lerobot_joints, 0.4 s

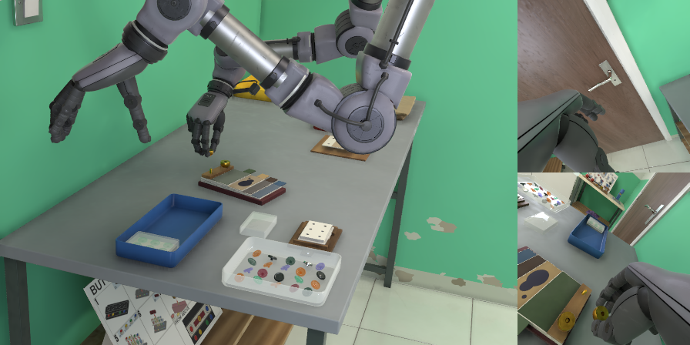R joints -1 28 82 64 -67 -73, 392 -372 75, -1 1 -100, 51 86 0, 17, tips 15 31 124, 22 63 125, 5 63 125, -12 42 56, -28 40 51. L joints 11 5 116 4 -89 2, 506 290 317, 0 0 -100, -100 0 0, 96, tips 15 12 123, 26 -105 124, 5 -106 125, -16 -106 122, -40 -102 103. Torso joints 742. Base. Camera 297 1235 626, -2 -94 -35, -100 -1 6
{"right_j1.pos": -1.5, "right_j2.pos": 28.0, "right_j3.pos": 81.6, "right_j4.pos": 64.3, "right_j5.pos": -67.2, "right_j6.pos": -73.1, "right_grip.pos": 18, "right_thumb_x.pos": 14.6, "right_thumb_y.pos": 30.6, "right_thumb_z.pos": 123.9, "right_index_x.pos": 21.9, "right_index_y.pos": 63.0, "right_index_z.pos": 125.3, "right_middle_x.pos": 5.0, "right_middle_y.pos": 62.6, "right_middle_z.pos": 125.2, "right_ring_x.pos": -11.7, "right_ring_y.pos": 42.3, "right_ring_z.pos": 56.0, "right_little_x.pos": -27.7, "right_little_y.pos": 39.8, "right_little_z.pos": 51.4, "left_j1.pos": 10.6, "left_j2.pos": 4.7, "left_j3.pos": 115.8, "left_j4.pos": 4.3, "left_j5.pos": -89.3, "left_j6.pos": 2.1, "left_grip.pos": 100, "left_thumb_x.pos": 15.0, "left_thumb_y.pos": 12.0, "left_thumb_z.pos": 123.1, "left_index_x.pos": 25.9, "left_index_y.pos": -105.4, "left_index_z.pos": 124.4, "left_middle_x.pos": 5.0, "left_middle_y.pos": -106.2, "left_middle_z.pos": 125.3, "left_ring_x.pos": -16.1, "left_ring_y.pos": -106.3, "left_ring_z.pos": 121.7, "left_little_x.pos": -39.7, "left_little_y.pos": -102.0, "left_little_z.pos": 103.2, "t1.pos": 742.2, "forward.pos": 0.0, "left.pos": 0.0, "turn_left.pos": 0.0}

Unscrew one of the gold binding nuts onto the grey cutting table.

{"right_j1.pos": -8.2, "right_j2.pos": 29.3, "right_j3.pos": 85.7, "right_j4.pos": 53.8, "right_j5.pos": -47.3, "right_j6.pos": -40.8, "right_grip.pos": 3, "right_thumb_x.pos": 16.1, "right_thumb_y.pos": 43.6, "right_thumb_z.pos": 120.1, "right_index_x.pos": 21.0, "right_index_y.pos": 56.6, "right_index_z.pos": 123.2, "right_middle_x.pos": 5.0, "right_middle_y.pos": 55.9, "right_middle_z.pos": 122.6, "right_ring_x.pos": -11.6, "right_ring_y.pos": 42.3, "right_ring_z.pos": 56.0, "right_little_x.pos": -27.5, "right_little_y.pos": 39.9, "right_little_z.pos": 51.3, "left_j1.pos": 10.6, "left_j2.pos": 4.7, "left_j3.pos": 115.8, "left_j4.pos": 4.2, "left_j5.pos": -89.2, "left_j6.pos": 2.1, "left_grip.pos": 100, "left_thumb_x.pos": 15.0, "left_thumb_y.pos": 12.0, "left_thumb_z.pos": 123.1, "left_index_x.pos": 25.9, "left_index_y.pos": -105.4, "left_index_z.pos": 124.4, "left_middle_x.pos": 5.0, "left_middle_y.pos": -106.2, "left_middle_z.pos": 125.3, "left_ring_x.pos": -16.1, "left_ring_y.pos": -106.3, "left_ring_z.pos": 121.7, "left_little_x.pos": -39.7, "left_little_y.pos": -102.0, "left_little_z.pos": 103.2, "t1.pos": 742.2, "forward.pos": -0.1, "left.pos": -0.1, "turn_left.pos": 0.0}
